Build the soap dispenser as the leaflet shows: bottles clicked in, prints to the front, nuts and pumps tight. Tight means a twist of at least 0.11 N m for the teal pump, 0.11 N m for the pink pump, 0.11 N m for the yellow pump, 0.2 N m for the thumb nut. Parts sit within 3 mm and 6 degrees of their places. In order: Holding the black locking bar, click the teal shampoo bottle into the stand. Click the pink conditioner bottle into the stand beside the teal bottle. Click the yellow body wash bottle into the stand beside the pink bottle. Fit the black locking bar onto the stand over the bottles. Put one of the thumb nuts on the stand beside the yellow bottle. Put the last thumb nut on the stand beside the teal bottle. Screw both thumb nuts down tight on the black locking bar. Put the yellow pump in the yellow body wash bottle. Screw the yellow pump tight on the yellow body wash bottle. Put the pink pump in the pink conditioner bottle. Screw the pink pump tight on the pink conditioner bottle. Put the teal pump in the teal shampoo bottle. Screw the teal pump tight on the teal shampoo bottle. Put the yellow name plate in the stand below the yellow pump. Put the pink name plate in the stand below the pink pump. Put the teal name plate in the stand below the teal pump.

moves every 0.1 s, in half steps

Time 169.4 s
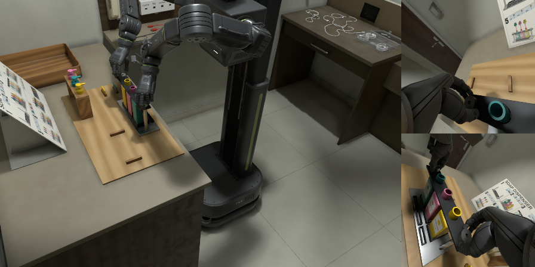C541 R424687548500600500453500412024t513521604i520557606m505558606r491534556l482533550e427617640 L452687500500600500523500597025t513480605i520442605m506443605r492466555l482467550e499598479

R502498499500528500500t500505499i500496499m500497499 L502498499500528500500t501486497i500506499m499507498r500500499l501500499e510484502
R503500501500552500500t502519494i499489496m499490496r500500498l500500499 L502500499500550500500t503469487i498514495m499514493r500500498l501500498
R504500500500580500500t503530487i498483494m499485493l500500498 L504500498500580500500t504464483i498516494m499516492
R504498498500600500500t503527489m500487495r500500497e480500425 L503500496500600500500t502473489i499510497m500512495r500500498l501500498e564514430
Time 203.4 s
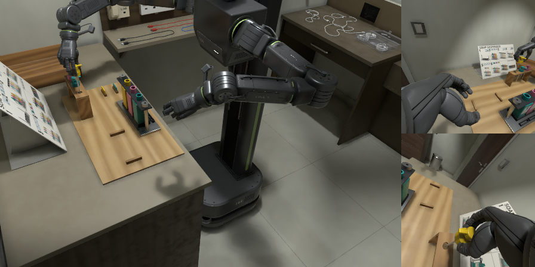C541 R385668525500600500500500400026t513518605i520557606m505557605r492533550l483533545e422622611 L484660458466576556586500552036t512485604i520437606m505437606r491466556l482467550e592635459

R549422515
R581440522t501518495r499501499l500501499e509454551
R608454527t502520494i499490497m500491497
R625468532t502523493i499488496m500490496
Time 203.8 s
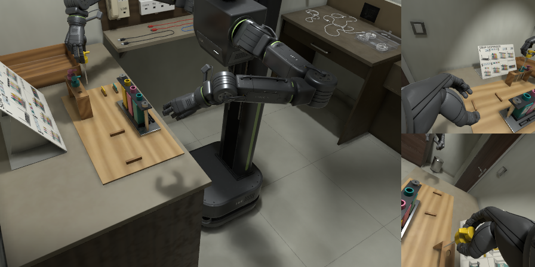C541 R396656528499600500501500400026t513519604i520557606m505557605r492534548l482534544e424614620 L483660458466576556586500552036t512485604i520437606m505437606r491466556l482467550e592635458

R632476533500498500500t502525492i499487496m500489496r500501499l500501499
R635484534i498487496e518466558
R625488532r500501499
R613492529r500501499l500501500
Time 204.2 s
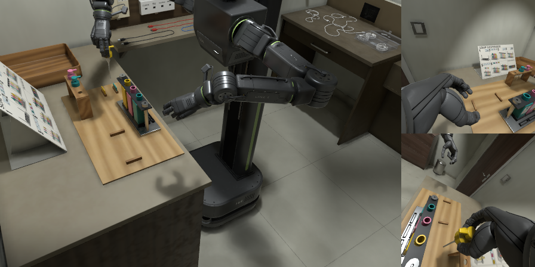C541 R416653532498600500501500400025t513519604i520557605m506557605r492535548l482534543e427608630 L483660459466576556586500552036t512485604i520437606m505437606r491466556l482467550e592635458

R588500523
R560508516
R534512511
hold
